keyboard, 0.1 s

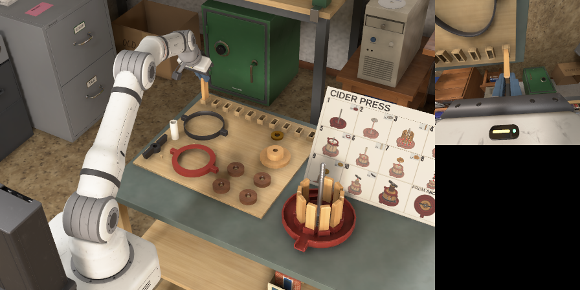R -106 1187 1753, 24 89 38, -84 0 54, 11. Base. Camera 1303, -3 65 76, 100 5 0

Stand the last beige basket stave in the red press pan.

> r8 x11
